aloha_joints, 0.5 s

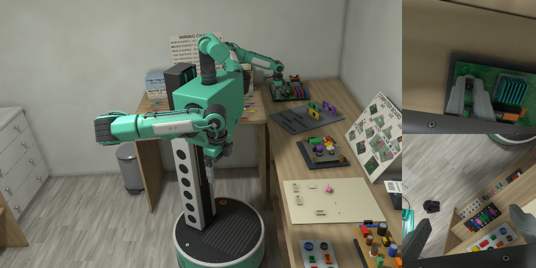R joints 14 115 5 119 121 -95 28, 382 -454 358, 0 0 -100, 0 100 0, 110. L joints 78 134 -106 96 96 -64 -10, 54 786 41, 0 1 -100, -51 86 1, 12. Torso joints 597. Base. Camera 932 -1243 1085, -53 68 -51, 82 56 -11
[1.359, 2.334, -1.854, 1.674, 1.678, -1.120, -0.174, 0.11, 0.242, 2.009, 0.087, 2.072, 2.112, -1.649, 0.489, 1.00, 0.597, 0.000, 0.000, 0.000]

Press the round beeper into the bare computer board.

[1.369, 2.327, -1.878, 1.667, 1.679, -1.106, -0.178, 0.00, 0.238, 2.013, 0.093, 2.072, 2.115, -1.649, 0.491, 1.00, 0.596, 0.000, 0.000, -0.001]
